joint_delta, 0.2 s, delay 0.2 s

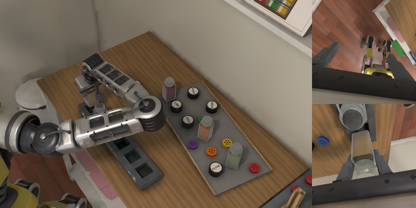R joints 117 64 -109 128 -81 64 9, 387 -168 955, 24 32 -92, -81 59 0, 44. L joints -13 139 42 99 141 -99 37, 348 249 1169, 0 0 -100, 0 -100 0, 110. Torso joints 340. Base. Camera -479 -719 1973, 64 21 -74, 31 -95 0

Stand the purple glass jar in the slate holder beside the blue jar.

R492500485504484484503490 L500500500499500499500500 T499
